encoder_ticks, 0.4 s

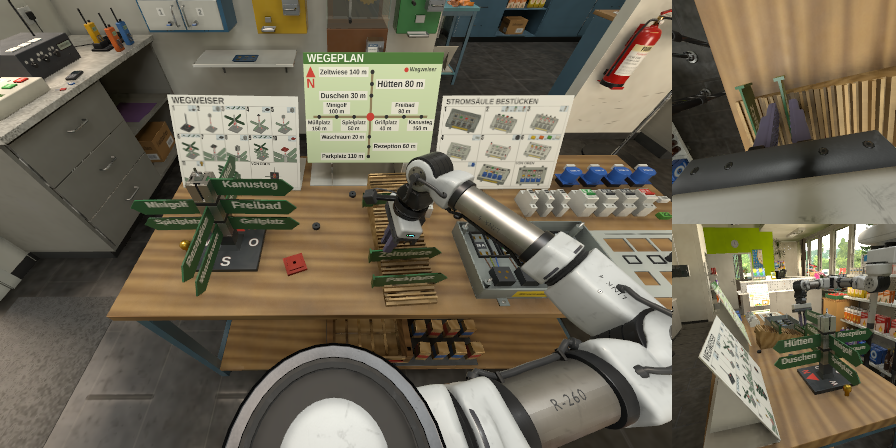R joints 84 89 -89 118 -81 85 -58, 629 -134 935, -1 20 -98, 100 4 0, 15. Torso joints 675. Base. Camera 247 -1 1462, 65 -1 -76, -2 -100 0
3000,3058,1031,3394,1126,3014,1385,15,675,0,0,2048

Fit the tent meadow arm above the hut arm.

3001,3029,984,3389,1083,2985,1375,15,675,0,0,2048
